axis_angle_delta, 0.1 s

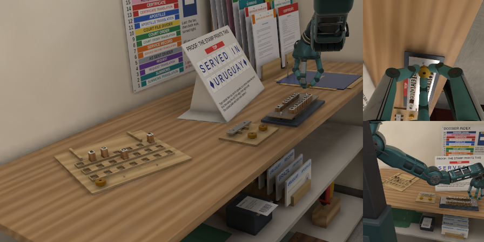R 352 -529 77, 1 0 -100, -94 34 -1, 22, tips 0 -17 152, 18 10 152, -17 10 152. Base. Camera -237 947 519, 59 -74 -34, -80 -60 -8

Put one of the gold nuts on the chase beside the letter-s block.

position: 0.1 0.1 -1.2; gripper: 0.7; thumb: 0.0 1.0 -0.5; index: -1.2 -0.6 -0.6; middle: 1.2 -0.7 -0.6
base: 0.0 0.0 0.0
